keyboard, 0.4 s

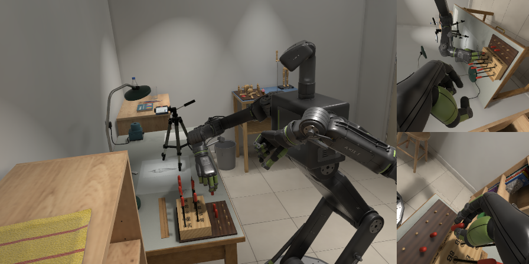R -1 674 1158, 1 100 1, 27 0 -96, 4, tips 15 36 125, 24 55 125, 6 54 125, -10 43 56, -22 42 51. L 148 436 863, -67 74 -4, 4 -2 -100, 10, tips 18 -29 106, 18 -64 108, 7 -44 74, -10 -40 66, -21 -39 60. Base. Camera 837, -3 34 94, 100 8 0

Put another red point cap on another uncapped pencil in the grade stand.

R> a50 r72 w39 e6 x4 thumb 1 0 0 index -1 0 1
